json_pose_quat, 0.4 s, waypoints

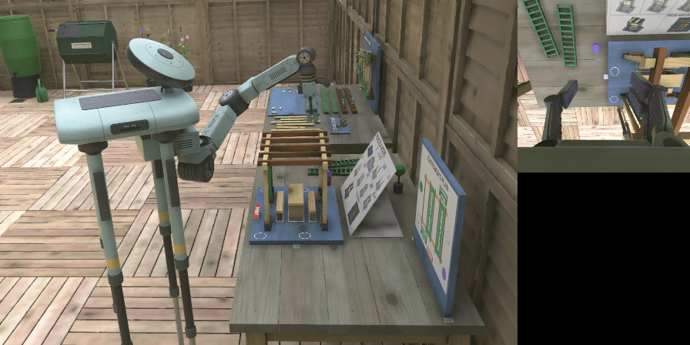R 742 46 326, 8 -5 -100, -45 -90 1, 84. Base. Camera -192 -1806 962, 32 86 -39, 93 -36 -4
{"arm": {"position": [0.742, 0.046, 0.326], "rotation": [0.015, 0.972, -0.228, 0.047], "gripper": 0.084}, "base": [0.000, 0.000, 0.000]}

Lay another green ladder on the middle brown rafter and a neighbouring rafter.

{"arm": {"position": [0.780, 0.086, 0.256], "rotation": [0.005, 0.972, -0.233, 0.024]}}
